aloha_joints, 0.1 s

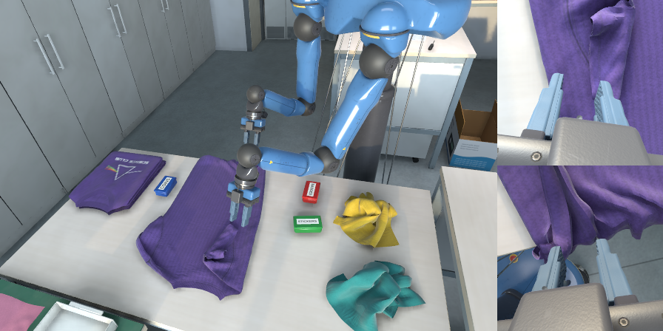R joints -12 -6 133 13 -106 -28, 413 -94 890, 28 28 -92, 72 -70 1, 34. L joints 3 22 100 -12 -101 27, 611 288 907, 33 22 -92, 56 -83 0, 36. Torso joints 636. Base. Camera 792 990 1713, -24 -74 -63, -92 37 -8
[0.049, 0.379, 1.743, -0.213, -1.764, 0.468, 0.38, -0.213, -0.106, 2.315, 0.226, -1.848, -0.483, 0.37, 0.636, 0.000, 0.000, 0.000]

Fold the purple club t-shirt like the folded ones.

[0.036, 0.454, 1.577, -0.225, -1.705, 0.545, 0.38, -0.302, -0.124, 2.301, 0.212, -1.833, -0.465, 0.37, 0.636, 0.000, 0.000, 0.000]
